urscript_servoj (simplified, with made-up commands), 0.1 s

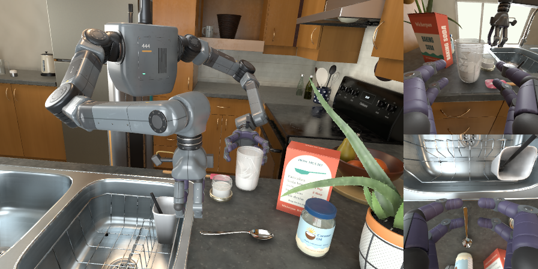R joints 53 35 -38 66 -126 98 58, 734 -269 970, 4 5 -100, -71 70 1, 27, tips 22 -23 156, 22 23 156, -22 23 156, -22 -23 156. L joints 39 69 -68 109 -148 -13 -60, 621 83 990, 66 -74 -14, -74 -67 0, 105, tips 22 63 176, 22 -62 176, -22 -62 176, -22 62 176. Torso joints 721. Camera 1182 -657 1394, -69 63 -34, 66 75 6
right: servoj([0.9332, 0.6150, -0.6644, 1.1516, -2.2053, 1.7087, 1.0133])
right: rq_move(210)
right: set_thumb([0.022, -0.023, 0.156])
right: set_index([0.022, 0.023, 0.156])
right: set_middle([-0.022, 0.023, 0.156])
right: set_ring([-0.022, -0.023, 0.156])
left: servoj([0.6736, 1.2002, -1.1949, 1.9015, -2.5757, -0.2268, -1.0485])
left: rq_move(77)
left: set_thumb([0.022, 0.063, 0.176])
left: set_index([0.022, -0.062, 0.176])
left: set_middle([-0.022, -0.062, 0.176])
left: set_ring([-0.022, 0.062, 0.176])
set_torso([0.721])

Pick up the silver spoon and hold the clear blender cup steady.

right: servoj([0.9919, 0.5410, -0.6878, 1.0315, -2.2402, 1.6741, 0.9882])
right: set_thumb([0.022, -0.024, 0.156])
left: servoj([0.6721, 1.1987, -1.1941, 1.9018, -2.5749, -0.2258, -1.0504])
